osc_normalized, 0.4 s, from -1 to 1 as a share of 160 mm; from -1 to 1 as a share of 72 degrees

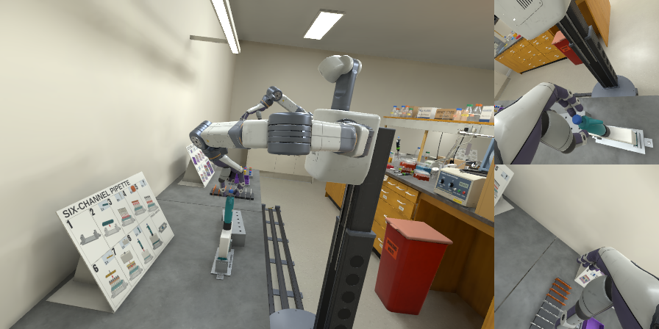R 376 -409 462, 0 0 -100, 100 0 0, 96, tips 15 -12 123, 21 106 124, 4 106 125, -13 107 122, -28 104 102. L 445 187 272, -2 1 -100, 86 52 -1, 31, tips 15 -24 124, 24 -71 126, 6 -69 125, -10 -40 58, -22 -42 53. Base. Camera 434 1026 565, -4 -98 -22, -99 2 12

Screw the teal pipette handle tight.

[0.000, 0.000, 0.000, 0.000, 0.000, 0.000, -1.00, 0.000, 0.000, 0.000, 0.000, 0.000, 0.000, 0.000, 0.000, 0.000, 0.000, 0.000, 0.000, 0.000, 0.000, 0.000, -0.005, 0.002, 0.001, 0.000, 0.003, 0.620, 0.32, 0.001, 0.007, 0.000, 0.000, 0.000, 0.000, 0.000, -0.005, 0.006, 0.000, -0.001, 0.020, 0.002, 0.009, 0.024, 0.000, 0.000, 0.000]
